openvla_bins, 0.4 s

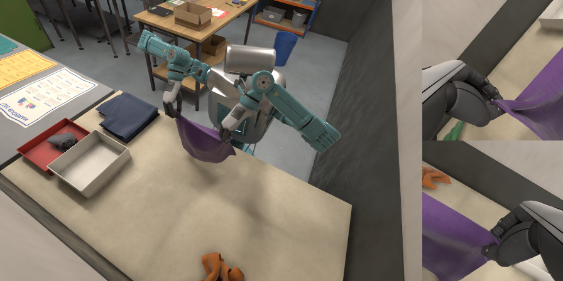R -139 -108 818, 15 71 68, -54 64 -55, 0, tips 15 42 123, 20 56 125, 4 54 125. L 58 -11 714, -9 62 78, 65 -55 52, 0, tips 17 -42 123, 23 -56 125, 4 -53 123. Base. Camera 1684, 7 -61 -79

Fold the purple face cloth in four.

134 114 130 154 108 146 0 128 128 128 128 128 128 128 128 128 140 124 150 135 122 109 0 128 128 128 128 128 128 128 128 128 128 128 128
